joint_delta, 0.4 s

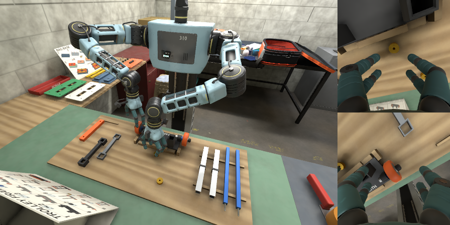R joints 100 43 -127 128 76 -62 -148, 335 -146 125, 0 -1 -100, -59 -81 1, 97, tips 19 -56 131, 19 57 131, -19 56 131, -19 -56 131. L joints 77 14 -107 85 -105 67 146, 457 8 76, 7 -2 -100, 34 94 0, 52, tips 19 34 131, 19 -34 131, -19 -34 131, -19 34 131. Torso joints 809. Base. Camera 927 222 652, -78 -24 -58, -31 95 3

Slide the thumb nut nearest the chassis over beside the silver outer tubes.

R499500500499499501500500i500500500m500501500r500499500 L483494491485481482522501t500500500i500500500m500500500r500500500 B500500500
